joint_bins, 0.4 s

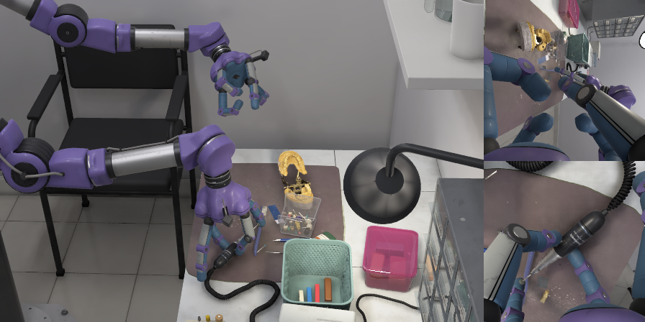R joints 33 13 64 40 -110 -105, 696 -424 32, 13 -13 -98, -69 70 -18, 18, tips 0 -19 177, 116 0 177, -1 19 178, -115 0 177. L joints 49 -4 36 91 -80 152, 816 -34 182, 30 -90 -33, 65 -7 76, 15, tips 0 1 179, 34 0 132, 0 -34 132, -34 0 132. Camera 533 -1718 1186, 12 81 -57, 99 -16 -2

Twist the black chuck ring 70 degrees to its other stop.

84 121 183 72 173 108 4 128 128 128 128 128 128 128 128 128 128 128 128 128 128 128 128 128 128 20 128 128 128 128 128 128 128 128 128 128 128 128
